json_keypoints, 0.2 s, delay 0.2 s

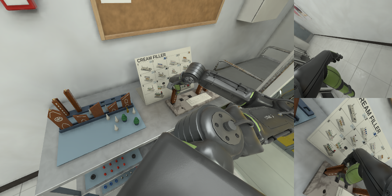R 234 -546 128, -9 -19 -98, 89 -45 0, 10, tips 14 30 124, 15 64 125, 7 45 63, -10 43 56, -22 42 51. L 268 482 256, 1 1 -100, -85 -53 -1, 96, tips 15 12 123, 21 -106 124, 4 -106 125, -13 -107 122, -28 -104 102. Base. Head -52 46. Camera 69 -64 566, 43 -55 -72, -79 -61 0
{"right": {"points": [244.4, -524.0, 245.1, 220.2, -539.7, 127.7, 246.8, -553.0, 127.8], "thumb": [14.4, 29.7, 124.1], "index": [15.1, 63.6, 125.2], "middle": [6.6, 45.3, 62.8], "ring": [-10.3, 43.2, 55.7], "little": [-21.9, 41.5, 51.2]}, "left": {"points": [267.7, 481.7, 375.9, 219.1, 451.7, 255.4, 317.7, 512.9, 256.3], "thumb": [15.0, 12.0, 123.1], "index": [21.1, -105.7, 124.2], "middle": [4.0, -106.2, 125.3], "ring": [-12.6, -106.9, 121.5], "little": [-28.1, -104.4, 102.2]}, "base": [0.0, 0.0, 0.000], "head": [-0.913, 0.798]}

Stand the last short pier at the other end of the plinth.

{"right": {"points": [242.8, -520.9, 240.3, 223.7, -539.8, 122.9, 241.6, -548.8, 123.1], "thumb": [16.1, 41.8, 120.7], "index": [17.8, 50.8, 121.3], "middle": [6.6, 45.4, 63.0], "ring": [-10.5, 43.5, 55.4], "little": [-21.4, 41.2, 51.5]}, "left": {"points": [267.8, 481.8, 375.8, 219.0, 451.8, 255.5, 317.6, 512.9, 256.1]}, "base": [-0.1, -0.1, 0.000]}
